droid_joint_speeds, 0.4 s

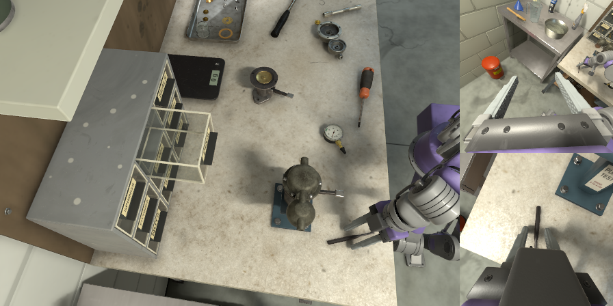R joints 40 -15 120 -8 64 33, 221 -452 21, 14 -38 -92, -94 -34 0, 35. L joints 10 -22 67 53 68 116, 362 62 355, 42 -67 -62, -71 -67 24, 80. Torso joints 286. Camera 434 -681 836, -44 -11 -89, -15 99 -5

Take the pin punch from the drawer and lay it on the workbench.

[-0.02, -0.18, -0.54, -0.01, 0.00, 0.02, 0.56, 0.00, 0.00, 0.00, 0.00, 0.00, 0.00, 0.00, 0.000]
